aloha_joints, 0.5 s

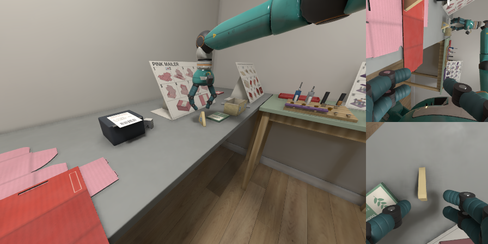R joints 88 55 -79 53 -84 81 122, 611 -351 886, 0 1 -100, 27 96 1, 40, tips 0 -29 146, 12 28 147, -12 28 147. L joints -29 52 25 120 -49 69 -86, 245 301 919, 31 -90 -31, 10 -29 95, 40, tips 0 29 145, 12 -28 147, -12 -29 146. Torso joints 466. Base. Head -27 25. Camera 189 -42 1048, 80 -42 -42, -46 -89 0
[-0.503, 0.908, 0.436, 2.101, -0.862, 1.202, -1.508, 0.32, 0.000, 0.029, 0.145, 0.012, -0.028, 0.147, -0.012, -0.029, 0.146, 1.537, 0.964, -1.372, 0.928, -1.462, 1.406, 2.121, 0.32, 0.000, -0.029, 0.146, 0.012, 0.028, 0.147, -0.012, 0.028, 0.147, 0.466, 0.000, 0.000, 0.000, -0.476, 0.437]

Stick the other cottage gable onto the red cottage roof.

[-0.502, 0.908, 0.436, 2.099, -0.861, 1.203, -1.509, 0.32, 0.000, 0.029, 0.145, 0.012, -0.028, 0.146, -0.012, -0.028, 0.146, 1.490, 0.977, -1.374, 0.962, -1.476, 1.348, 2.123, 0.32, 0.000, -0.029, 0.146, 0.012, 0.028, 0.147, -0.012, 0.028, 0.147, 0.466, 0.000, 0.000, 0.000, -0.474, 0.437]
